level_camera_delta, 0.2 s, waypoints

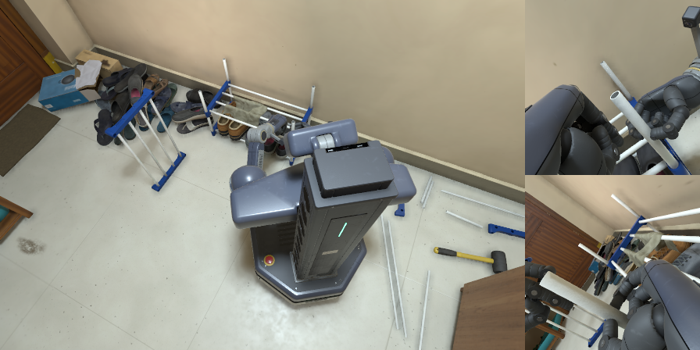R 77 1266 926, -93 -3 -36, -36 5 93, 3, tips 17 33 107, 19 56 108, 6 45 62, -10 43 56, -22 42 51. L 44 1214 915, 26 92 30, -50 39 -77, 0, tips 21 -44 81, 17 -48 124, 7 -43 74, -10 -40 66, -23 -39 60. Base. Camera 1586, -5 88 48, 100 5 0

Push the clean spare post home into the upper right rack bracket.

R500500500500500500497t502515492i505478482m500500500r500500500l500500500 L515454497501502497500t500500501i500501499m500500500r500500501l500500500 B500500500
